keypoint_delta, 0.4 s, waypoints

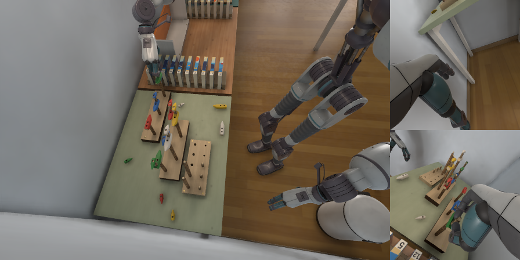R -229 672 663, 0 100 -7, -2 -7 -100, 2, tips 24 41 133, 27 71 135, 9 55 79. L 348 975 123, 0 100 0, 96 0 27, 119, tips 21 14 152, 30 -130 154, 6 -130 154. Base. Camera 1627, -7 89 46, 100 8 0

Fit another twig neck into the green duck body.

R497475491501500514498498486t500490500i498513500m500500507 Lt500500500i500500500m500500500 B500500500
